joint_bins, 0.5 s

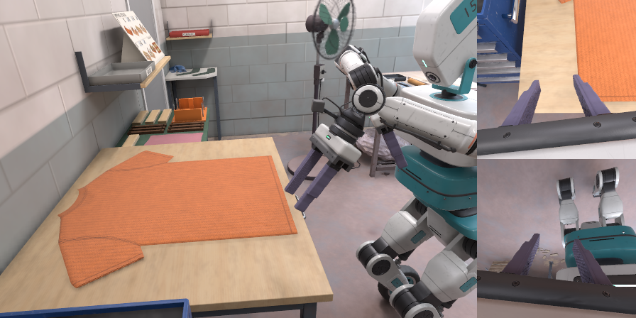R joints 127 -3 -103 73 -23 88 -89, 296 115 267, -44 16 -88, -35 -94 0, 64. L joints 114 42 -93 80 -96 78 38, 654 265 285, 58 -1 -82, -2 -100 0, 64. Torso joints 215. Base. Camera 880 878 694, -14 -89 -43, -98 18 -5

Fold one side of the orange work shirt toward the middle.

128 129 128 129 128 128 128 128 128 128 128 129 128 128 129 127 128 194 130 138
